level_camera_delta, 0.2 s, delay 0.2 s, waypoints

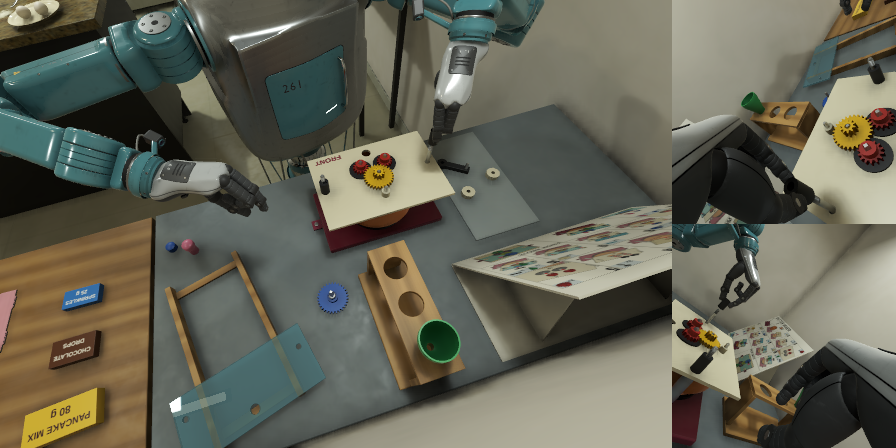R -171 402 267, 49 87 -7, 86 -50 -14, 15, tips 15 26 124, 15 68 125, 7 44 74. L 150 398 412, -1 100 -3, 23 3 97, 5, tips 16 -33 124, 15 -61 126, 6 -44 66. Base. Camera 603, -7 87 49, 100 8 0

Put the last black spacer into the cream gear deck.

R500499500500500500499t500500500i500500500m500500500 L500506501498500500495t500495499i501505499m500500500 B500500500
